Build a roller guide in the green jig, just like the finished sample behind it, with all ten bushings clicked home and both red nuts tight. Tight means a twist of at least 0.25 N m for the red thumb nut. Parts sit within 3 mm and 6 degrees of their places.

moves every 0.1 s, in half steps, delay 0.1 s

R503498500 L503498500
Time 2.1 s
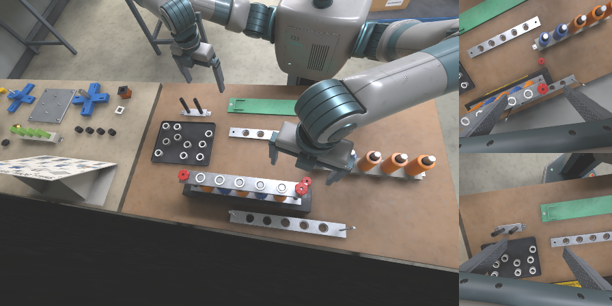C566 R451650379500600500590500457128e408598450 L521633288500600500590500457128e597580325

L502502496500490500500
L500506487500474500500
L496512480500460500500
L495514475500452500500
L495514475500450500500
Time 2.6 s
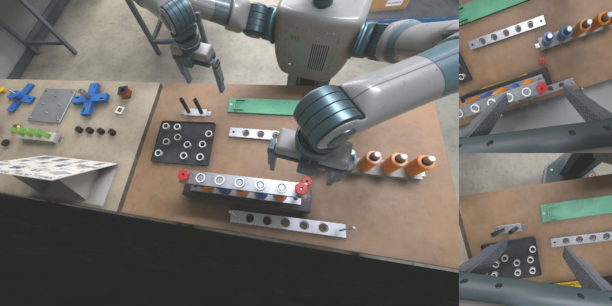C566 R451650379500600500590500457128e408598450 L521634286500600500595500470128e596581324

L495514475500450500500
L497514474498450501500e476506499
L495516475498450501500e474506500
L496516473498448501500e474508500
L497516474500448500500e473510496
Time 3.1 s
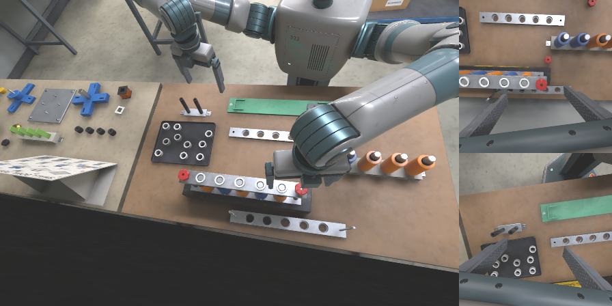C566 R451650379500600500590500457128e408598450 L519638280500600500600500508128e591582324

L496516473500448500500
L496516473500448500460
L494516474498450501460
L495516475498450501460e479528484
L497516474498448501468
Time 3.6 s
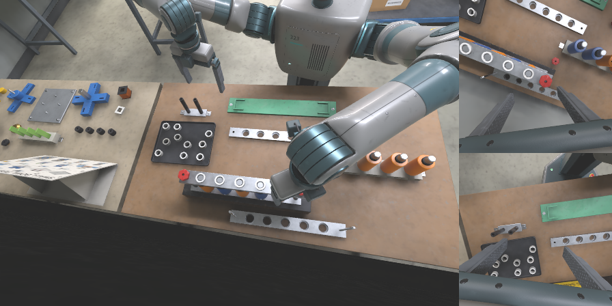C566 R451650379500600500590500457128e408598450 L517641274500600500591500542088e587585323

L497516474500448500500
L497516474500448500500
L495516475500450500500
L495516475500450500500e474530485
L495516475500448500500e474532485
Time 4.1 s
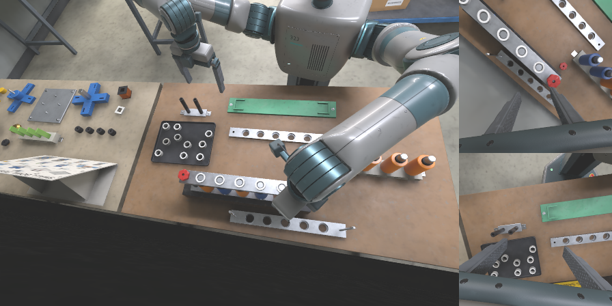C566 R451650379500600500590500457128e408598450 L516644270500600500573500569067e584588321

L497516474500448500500e473532486
L497516474498448501500
L497516474497450500500
L495516475497450500500
L495516475500448500500e467538488
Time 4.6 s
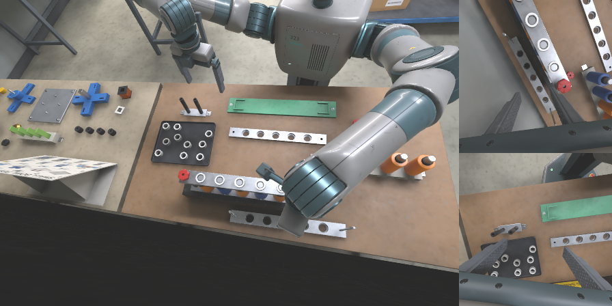C566 R451650379500600500590500457128e408598450 L515648264500600500544500590067e580593319

L495518475500448500500e466542487
L498514478500458500500
hold
L502502496
hold
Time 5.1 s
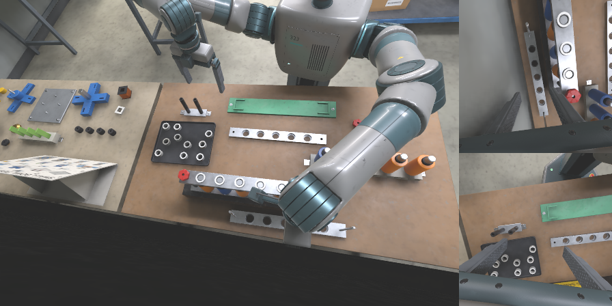C566 R451650379500600500590500457128e408598450 L514651260500600500517500599067e575598318

hold
hold
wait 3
L507496505
hold
hold
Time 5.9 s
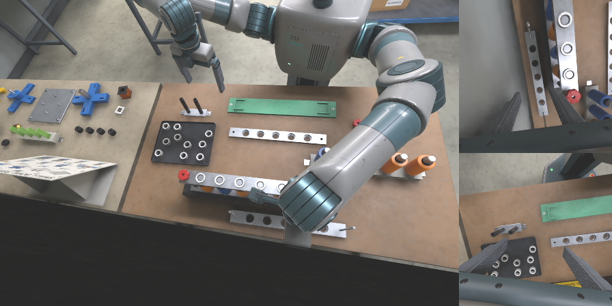C566 R451650379500600500590500457128e408598450 L514651260500600500517500599067e575598318

hold
hold
L504522502
L503548500
L504584499
L504610499
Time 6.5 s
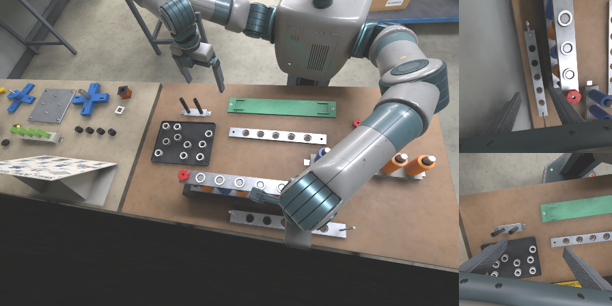C566 R451650379500600500590500457128e408598450 L514653260500600500517500599067e577598317

L503624500501498502500e531554462
L503626500
L501618502
L503610503
R503498503 L503600503
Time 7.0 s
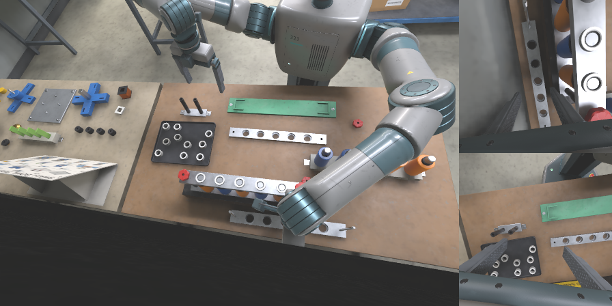C566 R451650379500600500590500457128e408598450 L514676259500600500516499599067e583607311

L503592503
L503582500
L503574500
L501568502
L503560503
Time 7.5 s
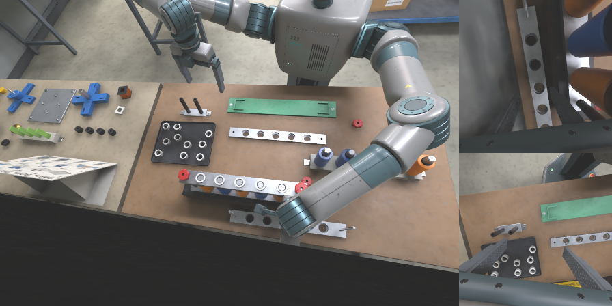C566 R451650379500600500590500457128e408598451 L514696259500600501516499599067e584616306

L503554503
L503544503e493522495
L503530500
hold
L501504502
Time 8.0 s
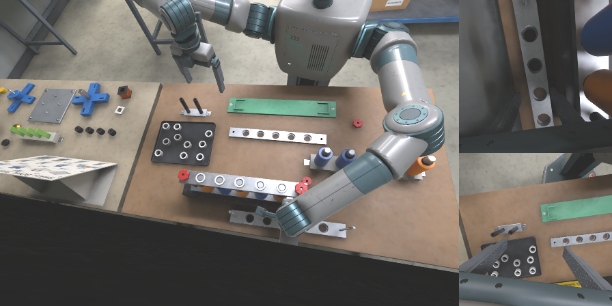C566 R451650379500600500590500457128e408598451 L514705260500600501516499599067e584620305

hold
hold
L501498502498500501460
L503498500498500501460
L503498497498500501460
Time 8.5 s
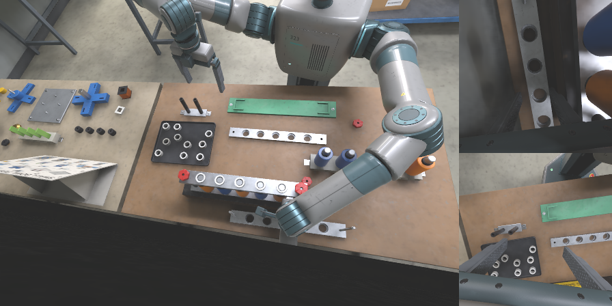C566 R451650379500600500590500457128e408598451 L514706260500600501516499599047e584620305

L503498500500500500490
L503498500500500500490
L503498500500500500490
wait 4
L503478500
L503456500
L501432502
L501416504
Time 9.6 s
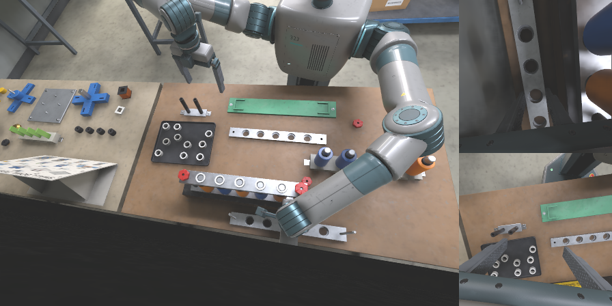C566 R451650379500600500590500457128e408598450 L514705259500600501516499599044e584619305

L501410504
L501408502
L503410500
L503404500
L504388502e482460522
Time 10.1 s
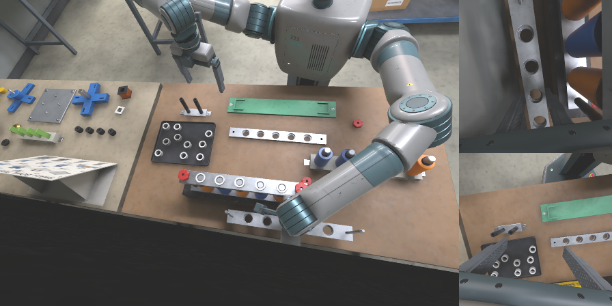C566 R451650379500600500590500457128e408598451 L514689259500600500516500599044e584612308

L503370503e474454529
L503354503
L503352503
L503364503
L504386505
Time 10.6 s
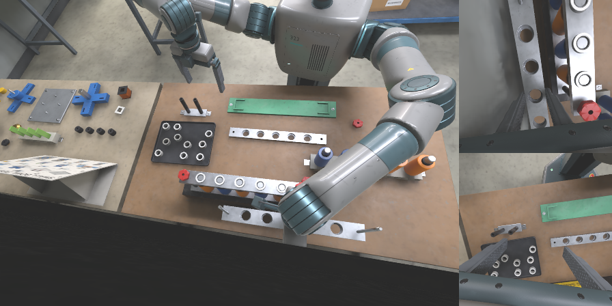C566 R451650379500600500590500457128e408598451 L514665259500600500516500599044e581603313

L500418518
L496444537
L497462572500500500500
L503472604503502500500
L514478631e581436519
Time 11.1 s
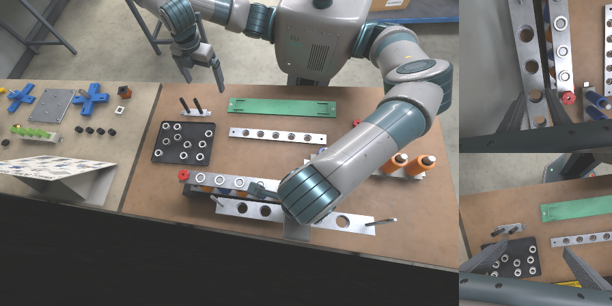C566 R451650379500600500590500457128e408598451 L513649266500600500516500599044e582594318

L526488645504502502500e587436521
L535500650506500501500e592442523
L544510651e587452521
L548518650507500499500e582462521
L551526647e576468520
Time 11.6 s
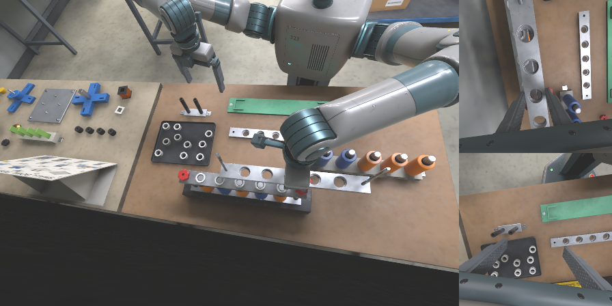C566 R451650379500600500590500457128e408598451 L518649293500600502516498599044e600582323

L551532644507502499500e568474519
L552538641e559478519
L549544641506500501500e550480516
L546550641506500501500e538482515
L542554639507500499500e526484515
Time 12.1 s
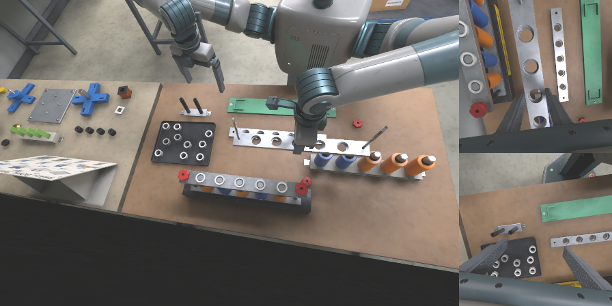C566 R451650379500600500590500457128e408598450 L527657321500600504516496599044e613577327

L536560639e510486515
L529564636e491486515
L522568637504502499500e473484514
L514572636507502499500e453484515
L504574634
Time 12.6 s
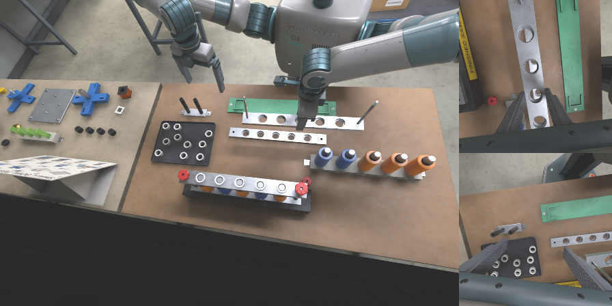C566 R451650379500600500590500457128e408598450 L533670348500600507516493598044e611573331

L495572623
L488566608504500499500
L482558592
L479550579504500499500
L476546569
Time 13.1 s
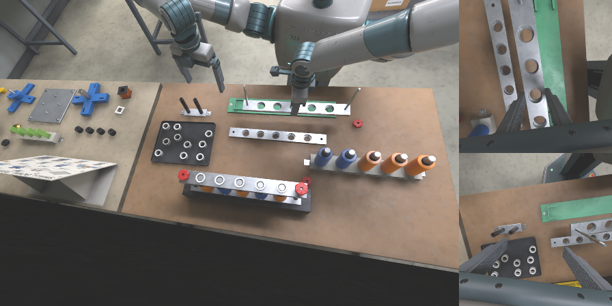C566 R451650379500600500590500457128e408598450 L531683368500600509516491598044e598570335

L471544563504502502500
L469542559
L466542556503502500500e411510527
L465540549503500500500e416510527
L469536541e427514524
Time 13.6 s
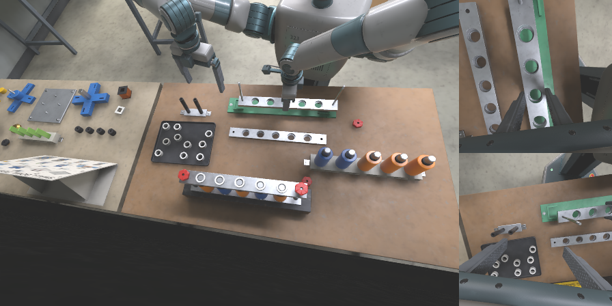C566 R451650379500600500590500457128e408598450 L525693381500599511517489598044e581570339

L480524526e452512514
L490510513e474510506
Le490506500
hold
hold
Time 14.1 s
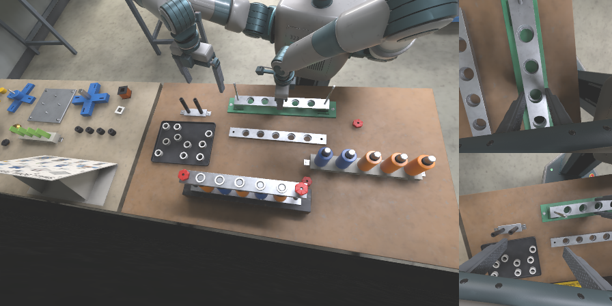C566 R451650379500600500590500457128e408598450 L521698386500599512517488598044e571572343

hold
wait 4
L500504500
L500512500
L501516502502500499500
L503510500
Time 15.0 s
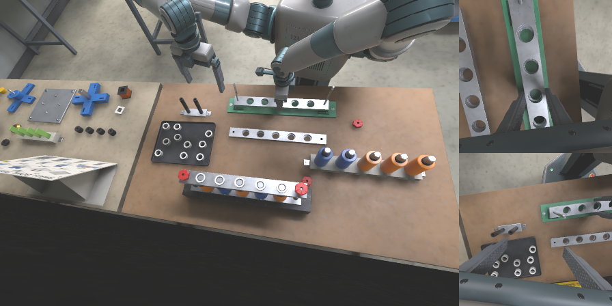C566 R451650379500600500590500457128e408598450 L521700386500599512517488598044e570572343

L506504501
L508500501
L508498501
L506498501
L503500500499500498500
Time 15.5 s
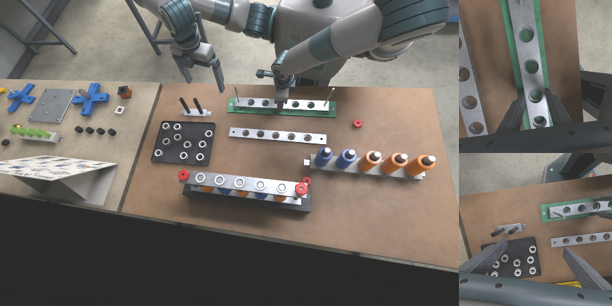C566 R451650379500600500590500457128e408598450 L521701386501599513517487598044e569573343

hold
L502498496
L501496494
L501498494493500501500
L500500497487500503500
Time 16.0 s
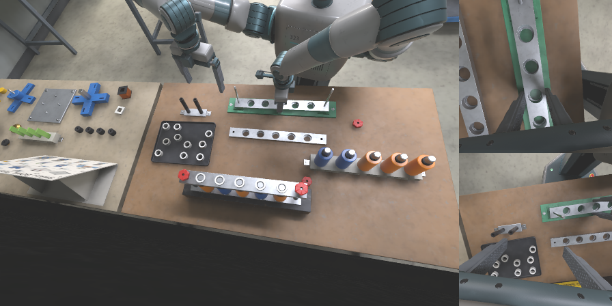C566 R451650379500600500590500457128e408598450 L521702385501599512517488598044e568573343

L500502500481500502500
L500502500480500504500
L501504502484500503500
L503504500
hold
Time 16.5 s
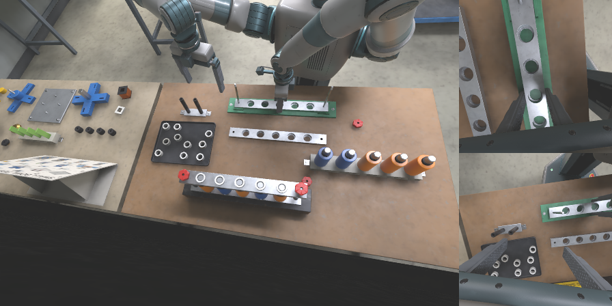C566 R451650379500600500590500457128e408598450 L521703385499600501517499599044e563568354

hold
L501496502500500500500
L501496502
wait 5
L503498503
hold
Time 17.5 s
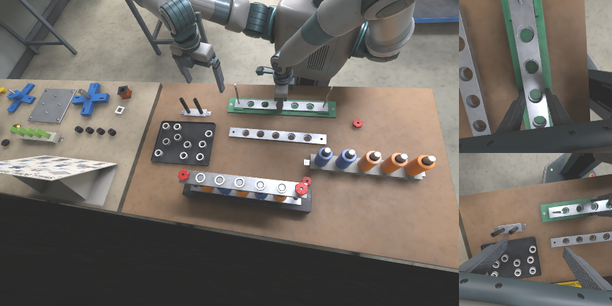C566 R451650379500600500590500457128e408598450 L521704385500600501517499599044e562567356

hold
hold
L503500500500500500520
L503498500
hold
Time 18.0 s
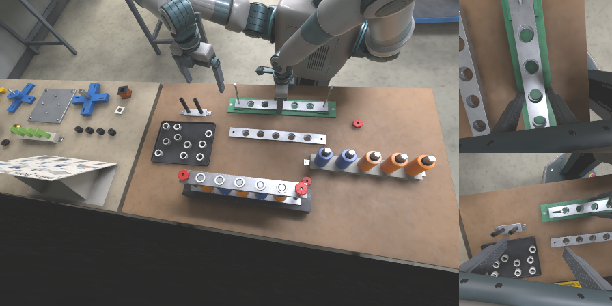C566 R451650379500600500590500457128e408598450 L521704386500600500517500599064e562567357

L503492500
L503476500
L503458500
L503446500
L504444502
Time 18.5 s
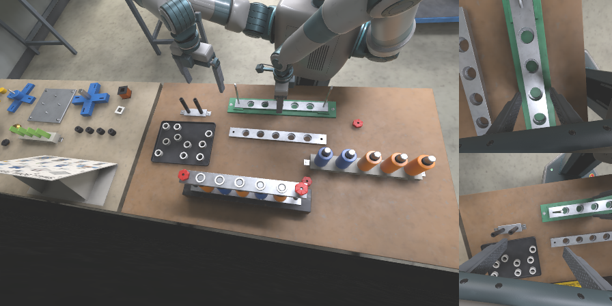C566 R451650379500600500590500457128e408598450 L521700385500600500517500599064e564566356

L501458502
hold
hold
L503496500
hold
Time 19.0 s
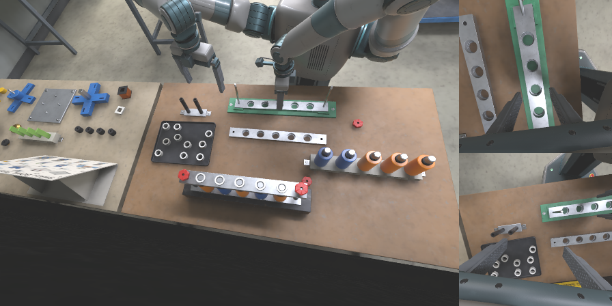C566 R451650379500600500590500457128e408598450 L521694386500600500517500599064e570565353

hold
hold
B499499501
B494494509
B483485523
B472474539
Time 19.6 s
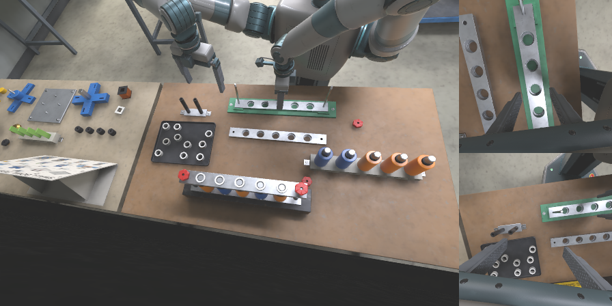C566 R451650379500600500591500458128e407598450 L521694386500600501516499599064e571565354

B464466551
B460462556
B460462556
B465466551
B473474540
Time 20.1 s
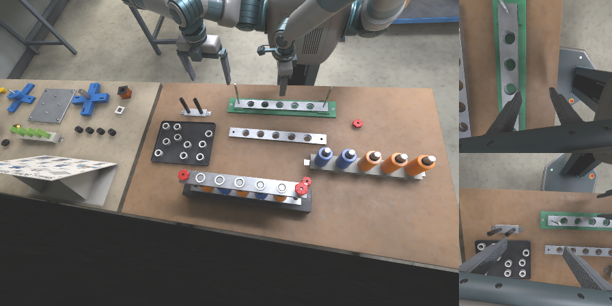C566 R457650385500600500597500476128e399598444 L524694406500600500496500600064e579565387

B484484524
hold
hold
hold
hold
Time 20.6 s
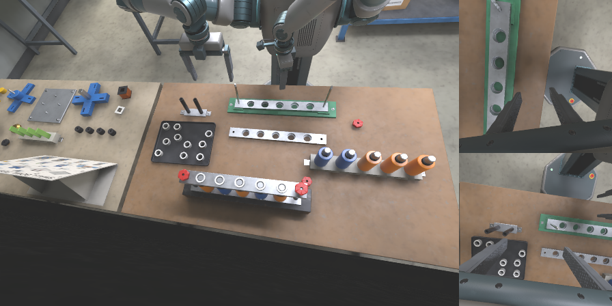C566 R458650385500600501598500482128e398598442 L524694410500600501490499599064e581565392

hold
hold
hold
hold
hold
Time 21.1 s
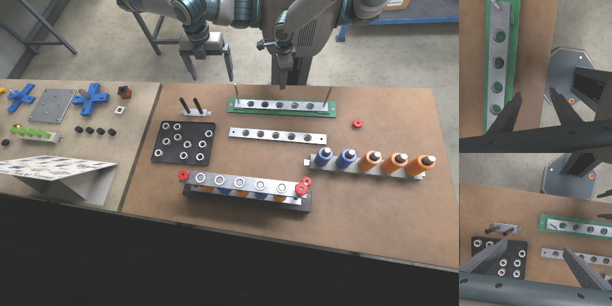C566 R458650386500600500598500482128e398598443 L524694411500600500490500599064e580565393

hold
hold
R493510488500514500500 L513486487500502500500
R486524473500530500500 L523472468
R480538462500544500500 L541460440500504500500
R477544457500548500500 L556454417500506500504
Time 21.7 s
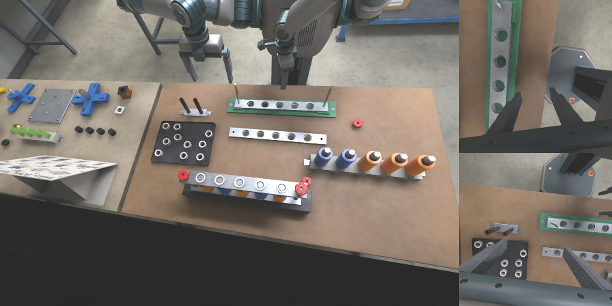C566 R457651385501600500597500476128e398599442 L525692409500600500490500600064e583565391

R476546455498550501500e499512486 L569452402500508500500
R476546455498552501460e500510484 L574452392500508500500
R474546456498552501460e502508483 L579454388499510498500
R474548456498552501460 L579456386499510498500
R473548458500552500460 L579458386499510498500
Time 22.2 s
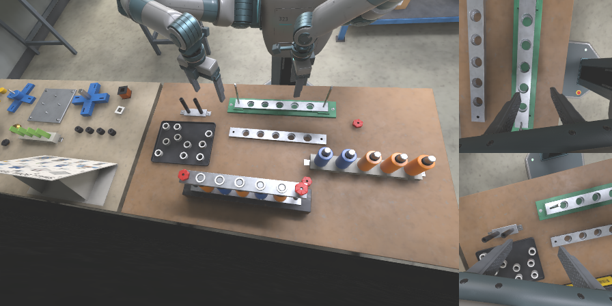C566 R452661375500600500583500445089e397601439 L537683390499600501496499600068e609569383

R474550456500552500463 L579460386499508498500e609538485
R476548458498552501500 L581462384499508498500e599538491
R476548458498552501500 L581462384499508498500e589538494
R476548458498552501500 L581464384497508500500e580540494
R476548458498552501500 L580466383497510500500e570540491
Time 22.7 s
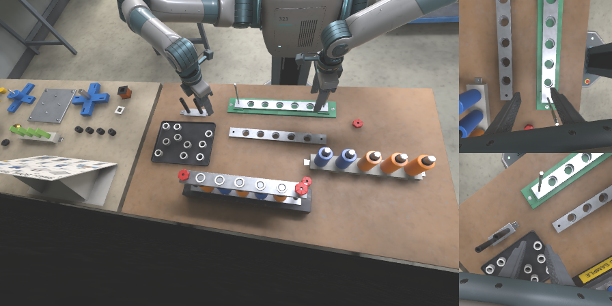C566 R447671367500600501559500419043e397604436 L553675367499600501502499600068e631577380

R476550458498552501500 L580468383499510498500e561540489
R476550458498552501500 L581472381499510498500e550540488
R476552458498552501500 L581476381499508498500e541538487
R476552458500552500500 L581478381497508500500
R477552459500552500500e502530467 L581484381497508500500
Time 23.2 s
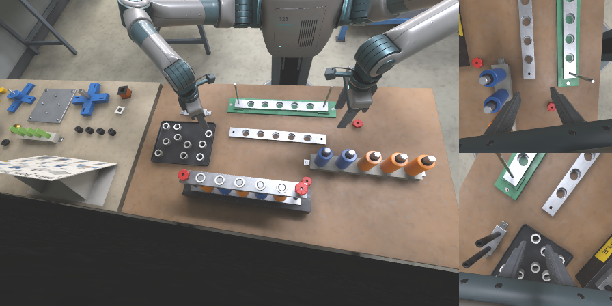C566 R442681358500600500526500403043e398607431 L568669343499600501508499600068e645585378

R477552459498552501500e499540467 L581490381499508498500
R475552461498552501500e500538469 L578498384499508498500
R477552462497550500500e504528471 L573504391499508498500
R479552465497548500500 L560512412
R484548474498544501500 L545518435496506498500e501536476
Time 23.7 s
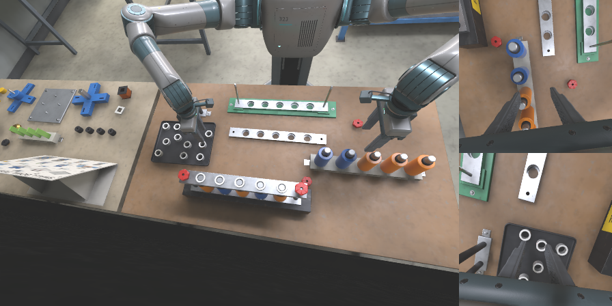C566 R437692349500600501491501400043e399613425 L584668320499600501514499599068e649593374

R489532483498530501500 L526516463e500530482
R494518492 L513508481
hold
hold
R501498502 L501498502500500500500
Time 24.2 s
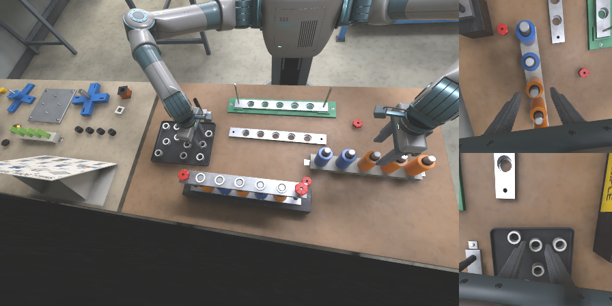C566 R434698346500600500471500404043e399615422 L589670311500600500517500599068e650598372

hold
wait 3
R503496503 L500496503
hold
R501496504
hold
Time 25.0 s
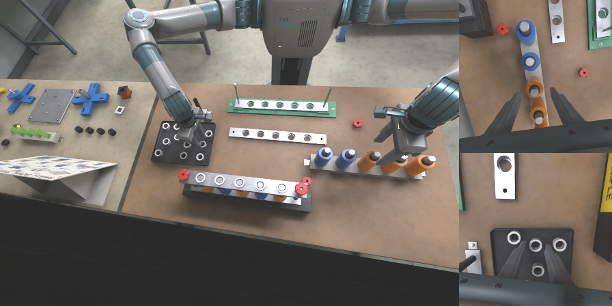C566 R435698346500600500471500404043e399615422 L589670311500600500517500599068e650598372

L500498503
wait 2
R500510500
R500522500
R500532500
R500530500
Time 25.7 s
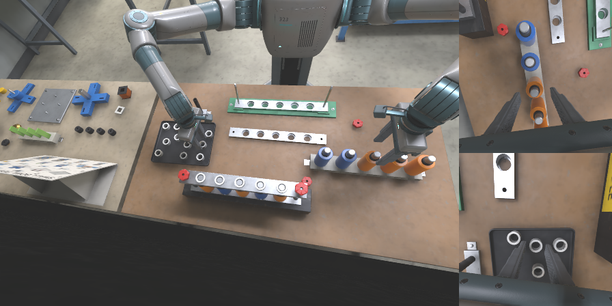C566 R435700346500600500471500404043e399616422 L589670311500600500517500599068e650597372

R500522503
R501510502499502498500
hold
hold
R501498502500500500500
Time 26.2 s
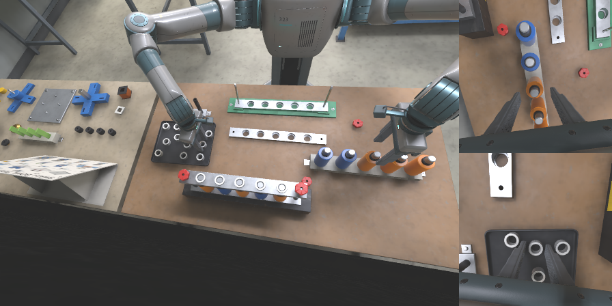C566 R434704346500600500470500404043e399618421 L589670311500600500517500599068e650597372

R500498503500500500460
R500498503500500500460
R500498503500500500460
R501498502500500500490
R501498502500500500490
R501498502500500500490
R501494502
R501480502
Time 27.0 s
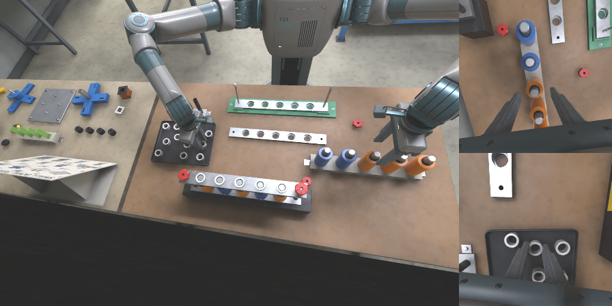C566 R434704346500600500471500404031e399618421 L589670311500600500517500599068e650597372

R503462500
R514454504500498500500
R532454510e515472493
R565462522503498500500
R597468529504496499500
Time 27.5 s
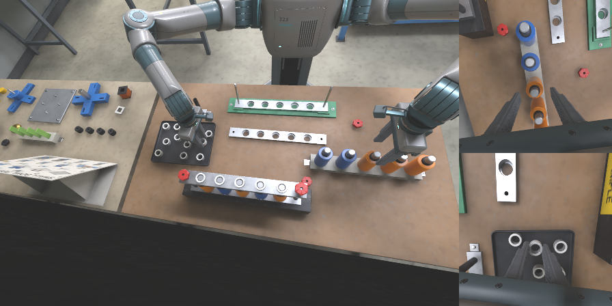C566 R437697346501600500471500404031e399615422 L589670311500600500517500599068e650597372

R621476537
R634482540506496498500e545466458
R641486542506496498500
R642490544506496498500
R642492544506496498500
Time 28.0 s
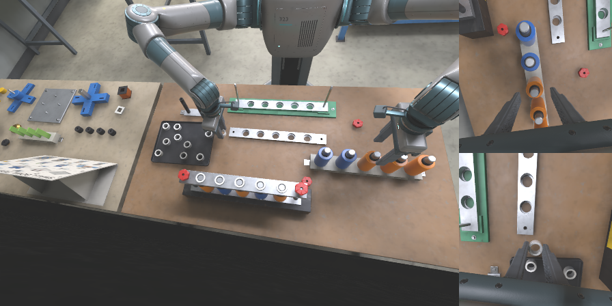C566 R464693354501600503474503404031e409607414 L589670311500600500517500599068e650597372

R642494544506496498500e568470441
R642496544506496498500e577468439
R642496544504496499500
R643498545503496497500
R642498544505494496500
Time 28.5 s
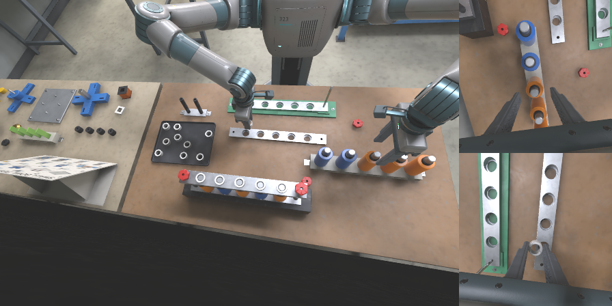C566 R492693362500600507476506403031e424600403 L589670311500600500517500599068e650597372

R642500544e601480440
R642500544506496498500
R642500544506496498500
R642500544506496498500
R642502544505496496500e617492450
